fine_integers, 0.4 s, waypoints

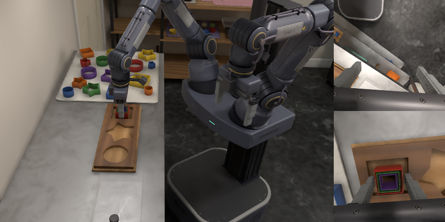R 494 -133 40, 0 0 -100, 54 84 0, 59. L 372 327 291, 0 0 -100, 0 100 0, 110. Base. Camera 953 841 833, -46 -66 -60, -84 54 4
49364,-13257,3956,-8746,-30127,-12,5905,37191,32744,29125,0,-31397,-3,11000,0,0,0

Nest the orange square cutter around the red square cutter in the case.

49087,-15053,8720,-8514,-30279,35,5905,37179,32750,29126,0,-31407,-11,11000,-2,-7,6
